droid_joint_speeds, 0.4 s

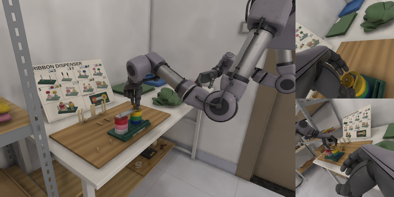R joints -26 -4 138 57 -84 8, 271 -42 175, -30 81 -50, 94 34 0, 29, tips 15 25 125, 22 69 126, 5 69 125, -13 70 122, -33 70 109. L joints 7 20 110 42 -83 -30, 485 295 121, 0 0 -100, -76 65 0, 41, tips 16 -18 124, 23 -74 126, 5 -74 125, -11 -40 63, -27 -39 56. Torso joints 522. Base. Camera 17 890 437, 52 -78 -35, -82 -57 3

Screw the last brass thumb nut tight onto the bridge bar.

[0.00, 0.00, 0.00, 0.00, 0.00, 0.00, 0.69, 0.000, 0.000, 0.000, 0.000, 0.000, 0.000, 0.000, 0.000, 0.000, 0.000, 0.000, 0.000, 0.000, 0.000, 0.000, 0.05, 0.04, 0.09, 0.02, -0.10, 0.11, 0.56, 0.000, 0.000, 0.000, -0.001, -0.005, 0.000, 0.000, -0.005, 0.000, 0.001, 0.000, 0.004, 0.000, 0.001, 0.004, 0.000, 0.000, 0.000, 0.000]
